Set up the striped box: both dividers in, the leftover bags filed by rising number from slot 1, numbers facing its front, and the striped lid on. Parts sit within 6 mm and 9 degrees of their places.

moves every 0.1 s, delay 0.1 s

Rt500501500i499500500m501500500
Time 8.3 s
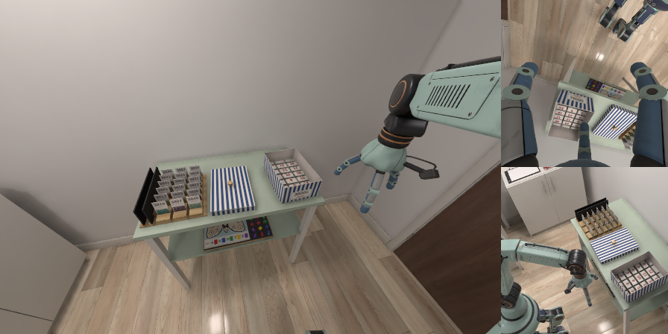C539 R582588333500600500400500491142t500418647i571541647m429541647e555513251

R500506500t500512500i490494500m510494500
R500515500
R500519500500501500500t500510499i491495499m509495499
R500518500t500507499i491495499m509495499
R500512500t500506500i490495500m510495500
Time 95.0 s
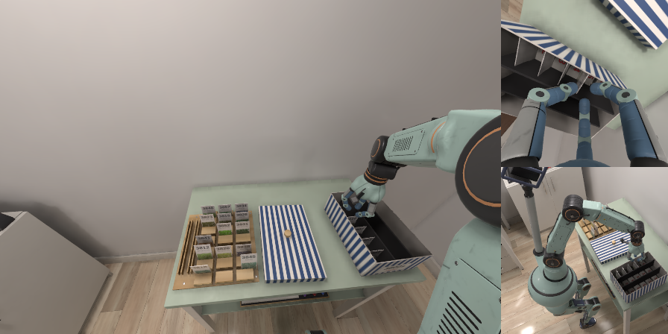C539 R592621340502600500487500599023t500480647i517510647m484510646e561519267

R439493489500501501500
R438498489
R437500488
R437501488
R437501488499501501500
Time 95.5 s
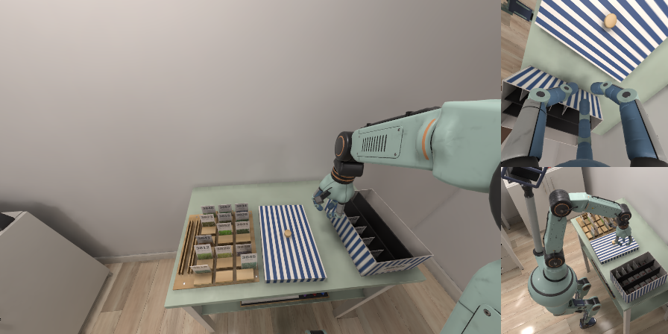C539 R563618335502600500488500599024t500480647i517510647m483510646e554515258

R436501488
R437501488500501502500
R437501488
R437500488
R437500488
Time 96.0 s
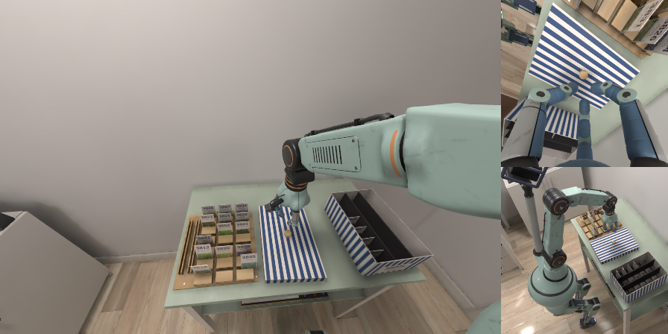C539 R525619327502600500490500599024t500480647i517510647m483510646e549514256

R437501488499501501500
R436501488
R435501488500501502500
R435502488
R437503488
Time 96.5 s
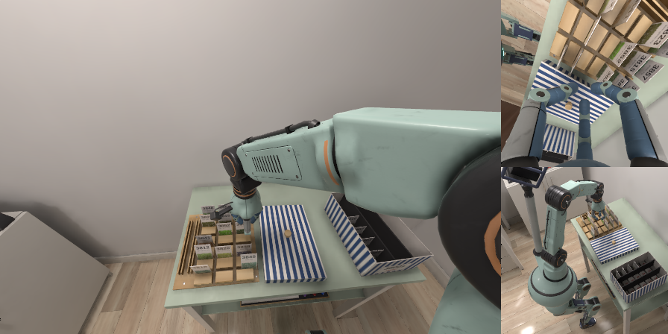C539 R495618321501600500491500600024t500480647i517510647m483510646e542517260

R438507489
R445519490
R455531492
R472536495
R489535498
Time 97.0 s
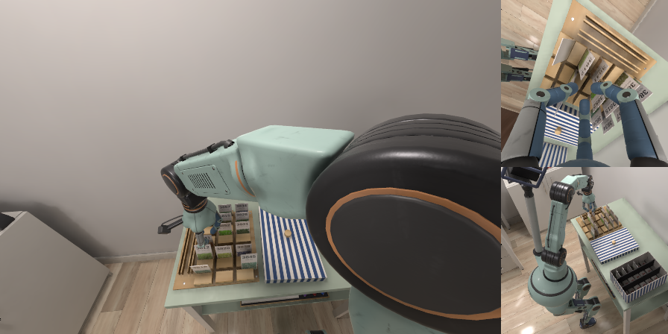C539 R463628315501600500491500600024t500480647i517510647m483510646e523525269

R498525500
R501514500
R500507500
R500504500
hold
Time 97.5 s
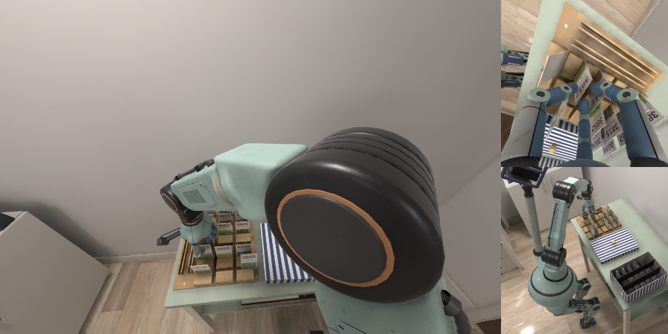C539 R462637315500600500491500600024t500480647i517510647m483510646e521528271

R500500500500501500500
hold
hold
hold
hold
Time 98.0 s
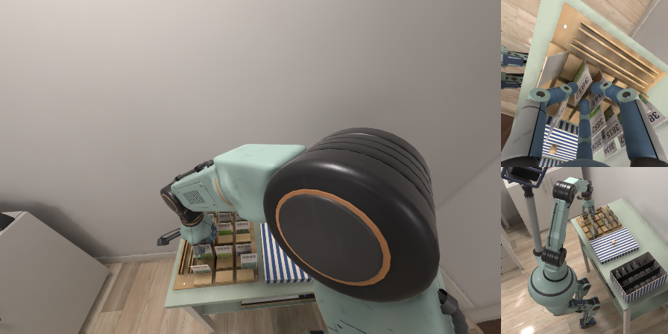C539 R462637314500600500492500600024t500480647i517510647m483510646e521528271

hold
hold
hold
R500500499t500506500i496497500m504498500
R500500498
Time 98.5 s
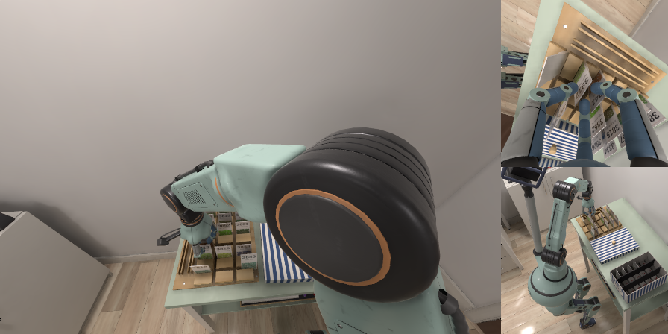C539 R462637314500600500492500600023t500480647i517510647m483510646e521528271

R500500497t500506500i495497500m504497500
R501499496t500506500i495498500m504497500
R501499496t500505500i495498500m504497500
R500500496t500506500i495497500m504498500
R500500497t500506500i495497500m505498500
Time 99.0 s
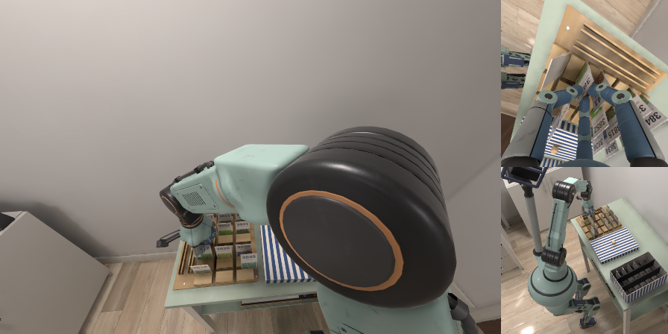C539 R462637313500600500492500600008t500489647i511506647m489506647e521527271

Rt500500499i499499500m505497500
R500500499i500499499m505496499
R500499500t500504498i497497498m502498498
R500490500t500509497i493495496m504497497
R500478500t500512495i489493494m507495495
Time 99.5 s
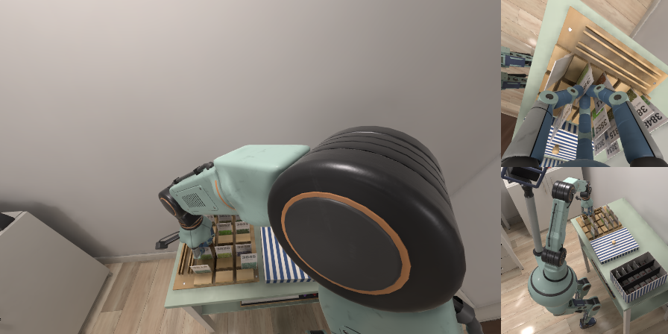C539 R462637312500600500492500600003t500490647i508505647m493505647e521527270

R500464500t500512495i488492493m510493494
R500453500m510492493
R502445501
R507442502i490491493
R525453507
